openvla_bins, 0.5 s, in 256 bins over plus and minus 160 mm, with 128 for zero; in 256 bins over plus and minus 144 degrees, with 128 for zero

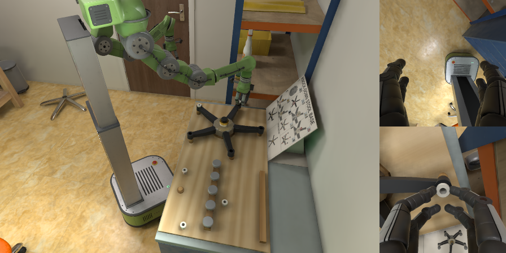R 307 -145 1442, 2 72 70, 52 -60 61, 19, tips 18 -17 148, 18 19 147, -18 10 145, -18 -12 145. L -124 -439 1649, 2 72 69, 48 60 -64, 126, tips 18 74 147, 18 -74 147, -18 -74 147, -18 74 147. Base. Camera 991, -2 -72 -70

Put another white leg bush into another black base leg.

128 130 130 128 128 128 8 128 131 126 128 124 126 128 125 126 128 132 126 128 128 128 128 128 128 255 128 128 128 128 128 128 128 128 128 128 128 128 128 128 128
